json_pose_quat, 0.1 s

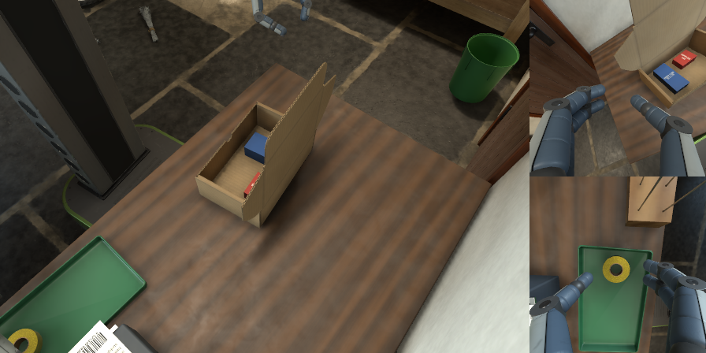R 393 -526 86, -5 -21 -98, -100 0 5, 70, tips 0 -44 145, 12 43 147, -12 43 147. L 492 227 242, 76 -16 -63, -51 -76 -41, 35, tips 0 27 145, 12 -25 147, -12 -26 147. Base. Camera 799 -376 745, -27 44 -86, 85 53 1
{"right": {"position": [0.393, -0.526, 0.086], "rotation": [0.093, 0.706, -0.700, 0.055], "gripper": 0.070, "thumb": [0.000, -0.044, 0.145], "index": [0.012, 0.043, 0.147], "middle": [-0.012, 0.043, 0.147]}, "left": {"position": [0.492, 0.227, 0.242], "rotation": [0.074, -0.838, 0.340, -0.421], "gripper": 0.035, "thumb": [0.000, 0.027, 0.145], "index": [0.012, -0.025, 0.147], "middle": [-0.012, -0.026, 0.147]}, "base": [0.000, 0.000, 0.000]}

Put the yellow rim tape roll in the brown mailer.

{"right": {"position": [0.393, -0.525, 0.079], "gripper": 0.071}, "left": {"position": [0.492, 0.226, 0.242], "thumb": [0.000, 0.027, 0.146], "index": [0.012, -0.026, 0.147]}}
